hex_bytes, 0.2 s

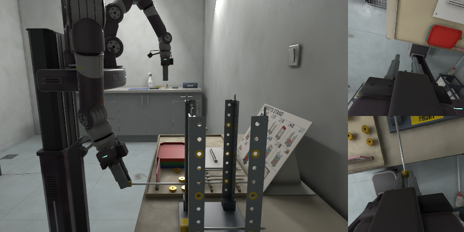R -153 336 653, 37 93 -1, -1 -1 -100, 16. L -50 57 1372, 0 100 0, 0 0 -100, 34. Base. Camera 444, 0 20 98, 100 1 0

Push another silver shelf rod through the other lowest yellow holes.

91680186C800800800FEE7F88047FD800800800A2B800800800
